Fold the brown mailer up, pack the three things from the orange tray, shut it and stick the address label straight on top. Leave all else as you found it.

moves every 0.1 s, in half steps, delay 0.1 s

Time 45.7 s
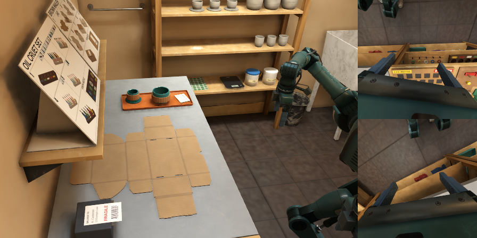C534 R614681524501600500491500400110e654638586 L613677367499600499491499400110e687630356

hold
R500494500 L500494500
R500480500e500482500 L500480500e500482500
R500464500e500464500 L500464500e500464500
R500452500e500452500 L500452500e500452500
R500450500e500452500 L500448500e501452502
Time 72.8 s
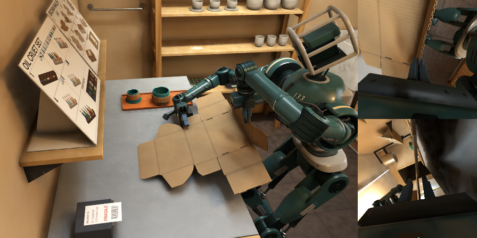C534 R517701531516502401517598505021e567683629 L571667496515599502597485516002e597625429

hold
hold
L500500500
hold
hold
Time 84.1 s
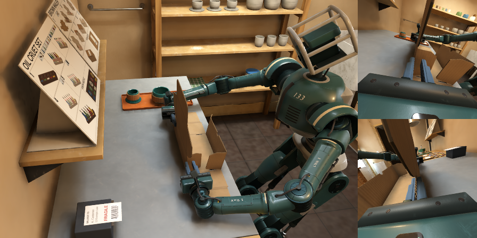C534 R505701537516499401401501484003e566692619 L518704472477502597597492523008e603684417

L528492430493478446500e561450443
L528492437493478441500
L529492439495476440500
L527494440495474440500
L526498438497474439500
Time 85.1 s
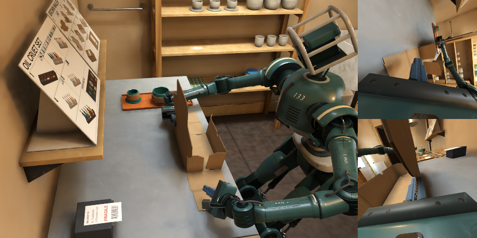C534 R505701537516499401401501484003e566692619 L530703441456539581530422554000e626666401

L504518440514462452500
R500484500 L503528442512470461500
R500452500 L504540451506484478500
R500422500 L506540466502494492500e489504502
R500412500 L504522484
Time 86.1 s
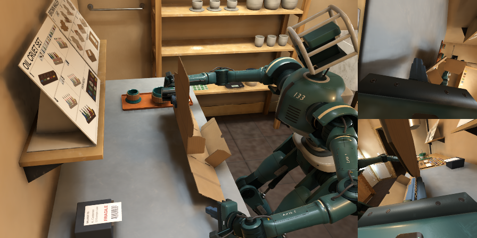C534 R506675537516500401401501484003e564682623 L531712427450547573491413549000e629664400

R500500500 L490496550
L493496539
L498498520
hold
hold
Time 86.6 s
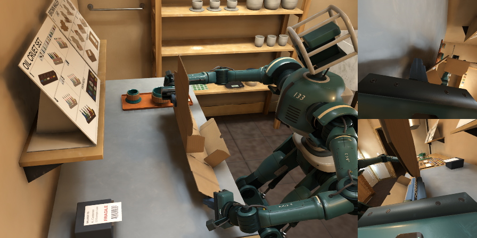C534 R505675537516500401401501484003e564681623 L529711435450547573491413549000e629664400

hold
R502534496 L499482503
R502568496e504524495 L499464505
R503590498e506532490 L500452516
R503588498 L505452527
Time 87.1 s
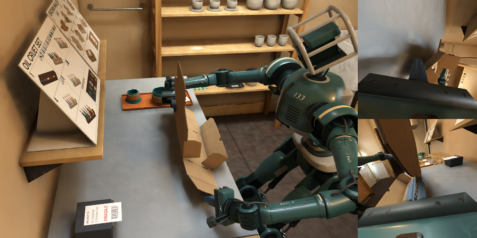C534 R505683537515499401401500485003e565684623 L530706436450547573491413549000e629663400

R505588497 L509448543
R503582498 L514450559500500500522
R502552499 L523464575
R499520498 L529486580
L527500584
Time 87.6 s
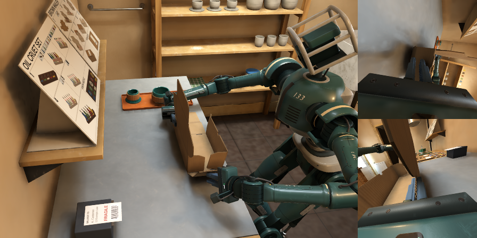C534 R506701537517499401401501483003e566692619 L533695450450547573491413549016e634660399

Re501502502 L518506585500500500523e492490502
L506504580
L494498573499500498529
L489496567
L486496566497502499500
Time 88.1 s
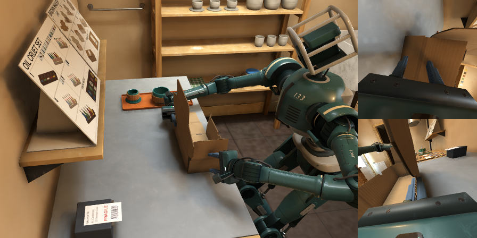C534 R506701537517499401401501483003e566692618 L535696470450547573490414549053e631658399

L487500564496500500500
L489504560492500498500
L493508544476500495500
L496514525458502492500
L497516511447500489500
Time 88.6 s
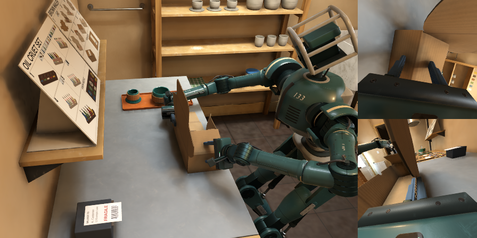C534 R505701537517499401401501483003e566692619 L533696484451556567489420559060e619650404

L497518506446500488497e450422548
L497518506444500489500e448446549
L498520504447498489492e446464550
L496528500448498491500
L496538498452500489500
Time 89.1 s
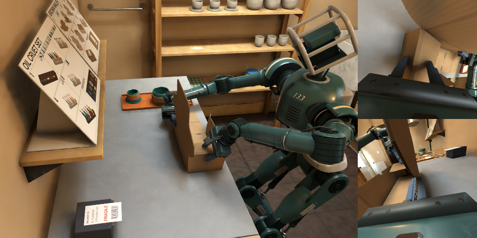C534 R505701537517499401401501483003e566692619 L532700487458584533483456588050e607633416

L500546496454500490500
L500544493457500491488e448496554
L501542490460500491500e452506549
L503542489467500492500
L502540485480500493500
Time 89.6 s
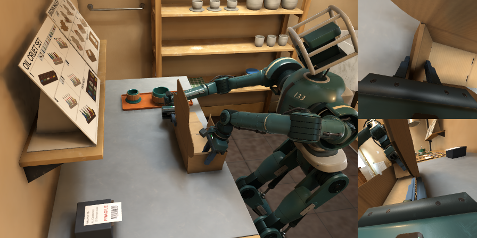C534 R506701537517499401401501483003e566692619 L532707486464593499481493598039e594627430

L505530481491500496490
L505522476495498496490
L504516479498498497490
L504514479498498497490
L505512481496498498490
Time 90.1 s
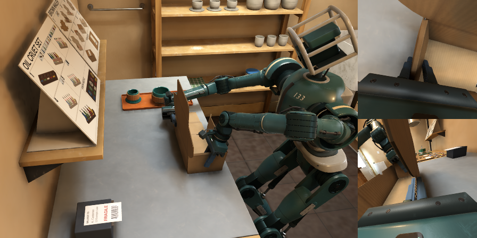C534 R506701537517499401401501483003e566692619 L533710484464593495481498598026e592627432

L504510486496498498490
L503508489498500497490
L504508491498500497490
L502506492496498498491
L503506494496498498491
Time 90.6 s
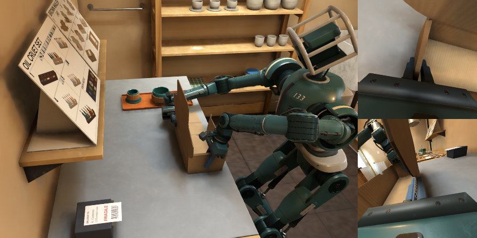C534 R506701536517499401401501483003e566692618 L533711482465593495481498598016e593628431

L503506494496498498492
L501506495496498498493
L502506496496498498493
L502506496496498498493
L501506497498498497508
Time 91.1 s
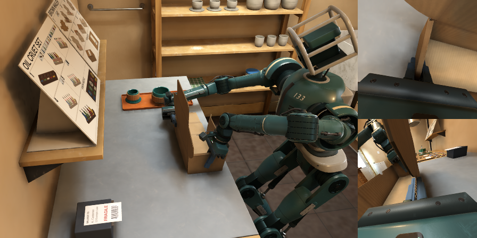C534 R506701536517499401401501483003e566692618 L533711482465593494481499598011e593628431

L501510497498498497508
L501516495496498498508e494514497
L501518495
L501520495496498498508
hold
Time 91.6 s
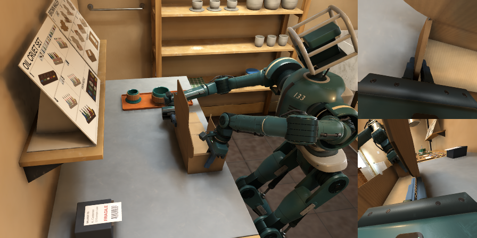C534 R506701536517499401401501483003e566692618 L533711483465593495481498598017e593629431

L502520492496498498508
hold
L502518492
L502518492498500497490
hold
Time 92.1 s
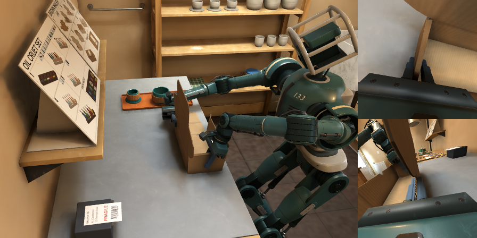C534 R506701536517499401401501483003e566692618 L533711482464593494481499598016e593629431

L501516495498498497492
L501516497498498497494
L501516497498498497494
L501516497498498497495
hold
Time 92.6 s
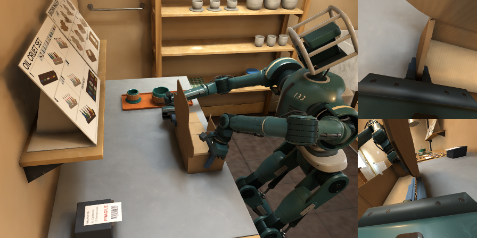C534 R506701537517499401401501483003e566692618 L533712482465593494481499598009e593629430

hold
hold
L502524499498498497508
L502532499
L502538499501498497508
L501542497501498497508
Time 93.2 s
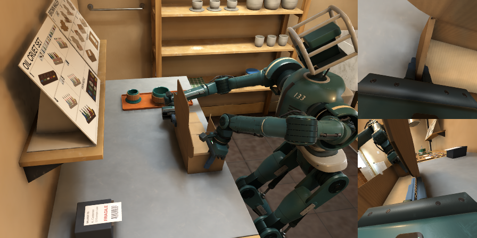C534 R506701537517499401401501483003e566692618 L533712482465593494481499598011e592630431

L502542496
L502540496497498499508
hold
hold
L500536496498498501490
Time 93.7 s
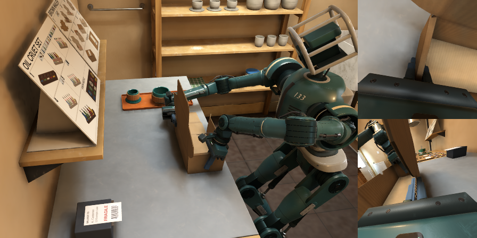C534 R506701537516499401401501483003e566692618 L533713482466594495482499598012e592631431

hold
hold
hold
hold
L499540498499500503497
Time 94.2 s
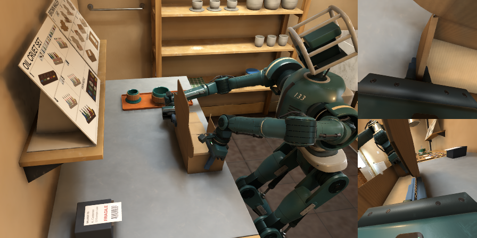C534 R506701537517499401401501483003e566692618 L533713482467594494481499598008e592631431

L499542498
hold
L499544498499498503508
hold
L498542497498498504508
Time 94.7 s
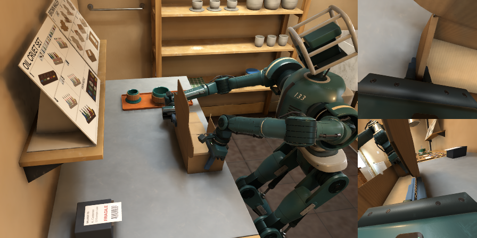C534 R506701537516499401401501484003e566692618 L533713482467594495481499598009e592631431

hold
L498542497
hold
L498542497498498504490
hold
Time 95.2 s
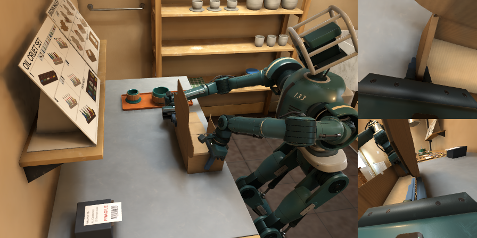C534 R506701537517499401401501483003e566692619 L533713482468594494481499598009e592631431

hold
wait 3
L498544497498500504508
L498548497e487528498
hold
hold
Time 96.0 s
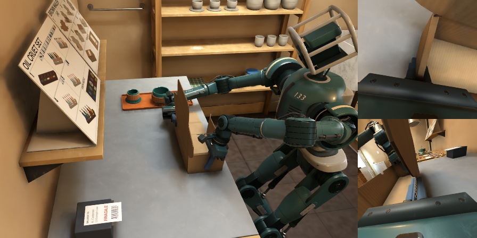C534 R506701537516499401401501484003e566692619 L533714482468594494481499598009e591632430

hold
L498548497499500505508
hold
hold
hold
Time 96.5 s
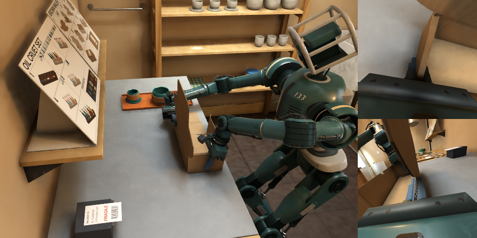C534 R506701537516499401401501484003e566692619 L533714482469595495481499598010e591632430

L496546498497498506490
hold
hold
hold
hold
L497550495497500506508
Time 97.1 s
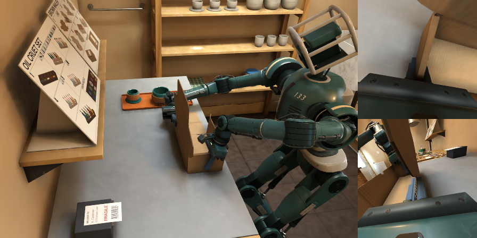C534 R506701537517499401401501483003e566692618 L533714482469595494481499598009e591632430

L497554495
L497556495497500506508
hold
L497554495498498508508
hold
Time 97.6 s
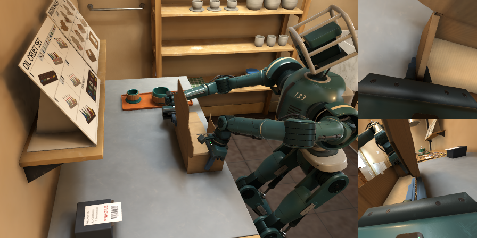C534 R506700537516499401401501484003e566692619 L534714482469595495481499598010e591633430

hold
hold
L496554493496498509490
hold
hold
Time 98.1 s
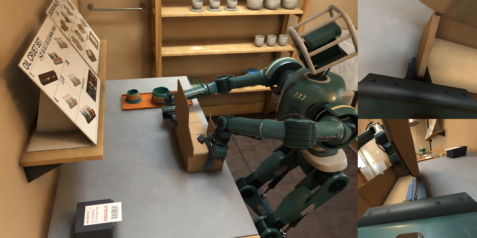C534 R506700537516499401401501484003e566692619 L534714482469595495481499598009e591633430

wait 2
R494504501503500501518 L496540493
R493504504505500501538 L496528493
R492508526524500505500 L496516493
R488508551543500509500 L495504496498500508500
R485506569556498511500 L495502496
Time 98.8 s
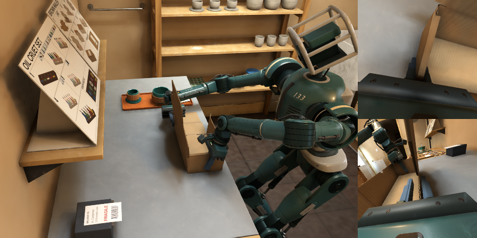C534 R505701541516510402401501484030e565686623 L534714482469595494480499598009e592632430

R485508572553500511500
R479508575532514511500
R466510576513530513500
R435516548501540518500
R414514507497540518519
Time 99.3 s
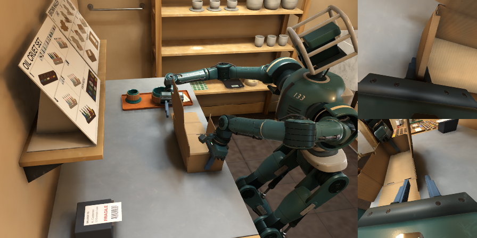C534 R498703559501540409400494497041e569679633 L533714482467594494480499598009e592632429

R442510465 L498506497
R491506442500500500500
R540502453501486495500
R568502478500482493500e512492523
R580502483497474488500e511498519
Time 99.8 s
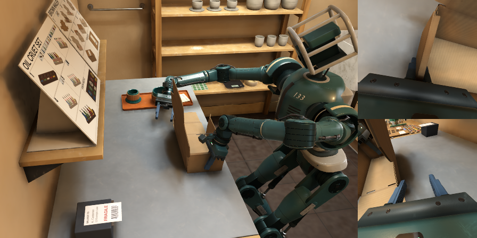C534 R492704552490539409401490506060e567680629 L533714482467594494480499598009e592632430

R575502465491468485500e498510492
R551504442475470485500
R524502427457480486483
R507502421451488487500
R500502426453496491460
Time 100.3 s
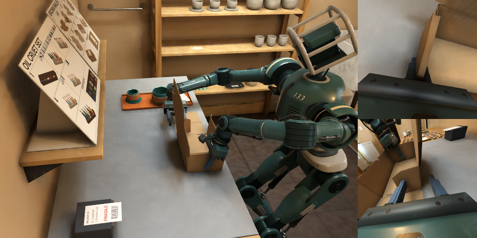C534 R507704541515523404401500484054e566685626 L533714482467594494481499598009e592632429

R499502454472500496460
R499502482490502499464
R496500498498502501500
hold
hold
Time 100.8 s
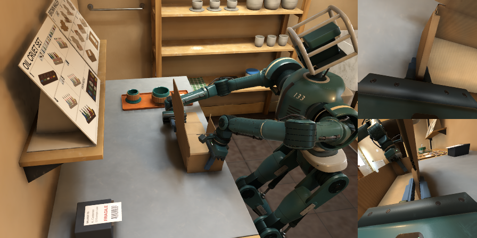C534 R507704532517500401401500483010e565693616 L533713482466594494481499598009e592632429

hold
R497502499
hold
hold
R497502499501502502513
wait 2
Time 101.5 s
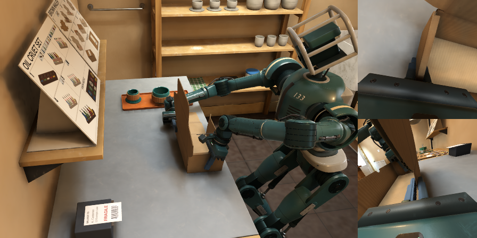C534 R507704531518500402402501482008e565693615 L533713482466594494481499598009e592632429

hold
R496500516511502503520
R494500548534502506500
R498498578547502509500
R510498592547500509500
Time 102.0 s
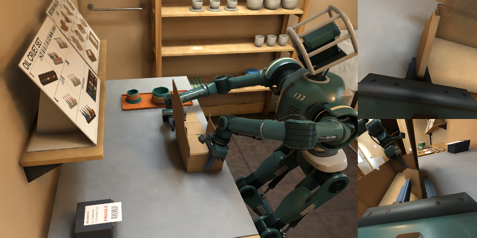C534 R506704538517515403401500483040e566686623 L533714482467594494480499598009e592632429

R531500596538500505500
R552500592524500502500
R571502584513500502500
R585502568507498500500e571474581
R592500550504498500500
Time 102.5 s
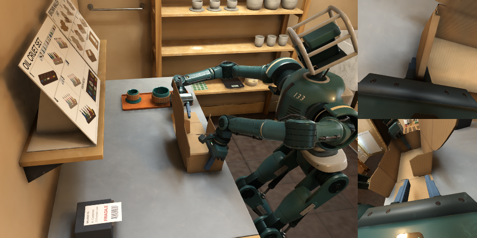C534 R516704559515539409401500484040e576679641 L533714482467594494480499598009e592632429

R599500534503498501500
R602500523
R605500519502500499500
R605500519502500499500
R603500520502498499500
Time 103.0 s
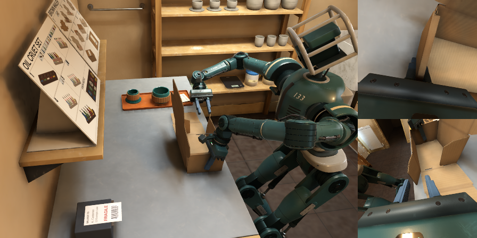C534 R542704568515543411401500484040e597671658 L533714482467594494481499598009e592632429

R582500500502498499520
R545500462
R499502443
R456500454
R432500471
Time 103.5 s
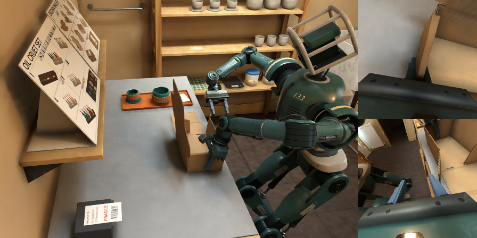C534 R557704562515544411401500483060e602669660 L533714482467594494481499598009e592632429

R424500478e436526466
R431502469
R441500456
R463502441
R491502431
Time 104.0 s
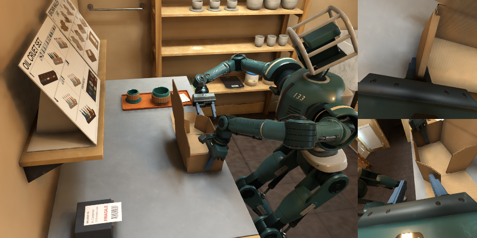C534 R540704554516544411402500483060e586676651 L533714481467594494480499598009e592632429

R509502425500500500482
R516500425
R512500442500500500460
R506500471501500502460
R502500492500500500460
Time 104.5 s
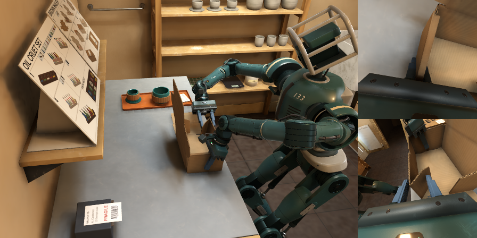C534 R542704537516544412401500483036e579678645 L533714482467594494481499598009e592632429

hold
hold
hold
R500500500500500500500
hold
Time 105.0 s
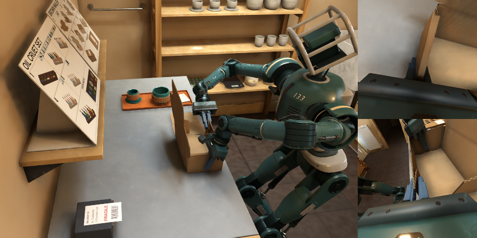C534 R542704537515544411401500484008e580678645 L533714481468594494480499598009e592632430

hold
hold
L497516499498502504508
L499526498
L499536498
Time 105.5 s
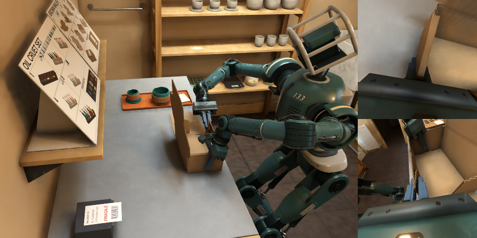C534 R542704537514544411401499485007e580678645 L533714481468594494480500598009e592632430

L499544498499500505500
L499544498
hold
hold
hold
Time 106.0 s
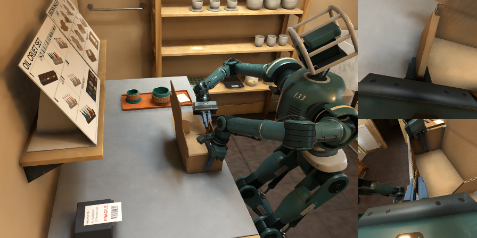C534 R542704537513544411401500485007e580678645 L533714482470595495481499598010e591633430

L501548497498498508508
L501554497
hold
hold
hold
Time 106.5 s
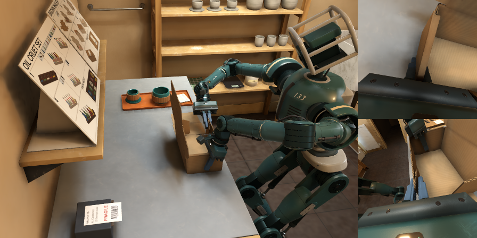C534 R542704537513544411401499485007e580678645 L533714482470595495481499598010e591634430

R498500501499496498513 L498540497496500509490
R497498506 L498528497e496500505
R492482537 L498516497
R483468570500500496483 L498504497
R470468587499510482500 L498504497
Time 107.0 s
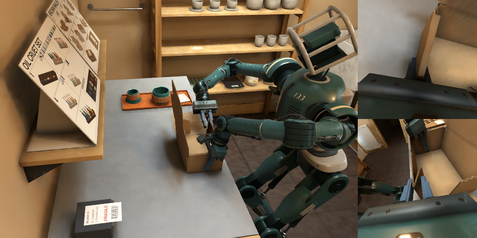C534 R542703540515544411401500484020e581677646 L533714482469595495482499598009e591632430

R458480586498522469500
R449494574498530457500 L501506497
R445504565498536450500e514486512 L501506497499500503500
R443508561499538447500
R446506562499538447500
